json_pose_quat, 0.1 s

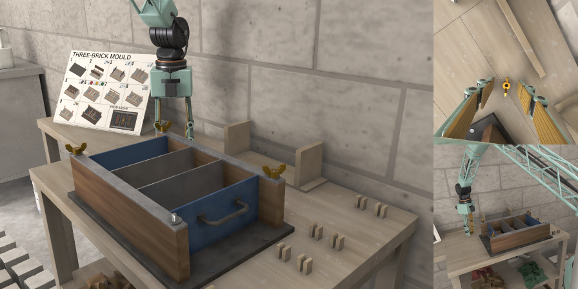R 879 249 27, 0 0 -100, 71 -71 -1, 62. Base. Camera 164 -610 448, 68 65 -35, 69 -73 -2
{"arm": {"position": [0.879, 0.249, 0.027], "rotation": [0.003, -0.924, -0.383, 0.001], "gripper": 0.062}, "base": [0.000, 0.000, 0.000]}

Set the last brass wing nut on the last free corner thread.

{"arm": {"position": [0.880, 0.248, 0.026], "rotation": [0.003, -0.919, -0.395, 0.001]}}
